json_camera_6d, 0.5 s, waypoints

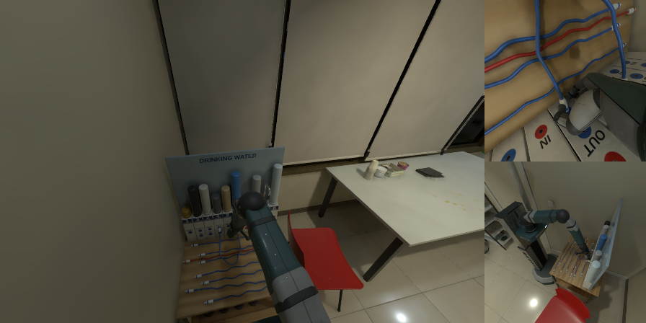R -25 449 1044, 41 23 88, -80 56 22, 0, tips 22 36 106, 19 58 108, 7 45 63. Camera 1775, 0 -84 -54
{"arm": {"position": [-0.025, 0.449, 1.044], "rotation": [0.441, 0.798, -0.411, -0.800, 0.557, 0.223], "gripper": 0.000, "thumb": [0.022, 0.036, 0.106], "index": [0.019, 0.058, 0.108], "middle": [0.007, 0.045, 0.063]}}

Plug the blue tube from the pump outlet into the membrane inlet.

{"arm": {"position": [-0.024, 0.449, 1.041], "rotation": [0.441, 0.806, -0.395, -0.805, 0.550, 0.222], "gripper": 0.000, "thumb": [0.022, 0.063, 0.086], "index": [0.025, 0.031, 0.086], "middle": [0.007, 0.046, 0.062]}}
